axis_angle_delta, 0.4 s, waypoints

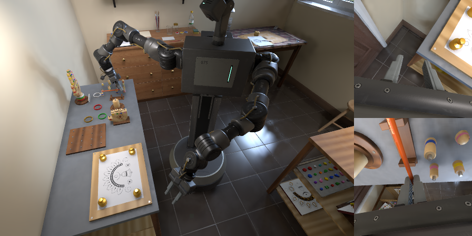R -95 -659 71, 12 42 -90, -92 -28 -26, 5. L 682 -160 99, 42 -42 -80, -71 -70 0, 42. Base. Camera 989 -110 883, -71 -7 -70, -12 99 1

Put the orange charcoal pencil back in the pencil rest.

right position: 1.7 1.9 -3.3; gripper: 0.0
left position: 0.0 0.0 0.0
base: 0.0 0.0 0.0
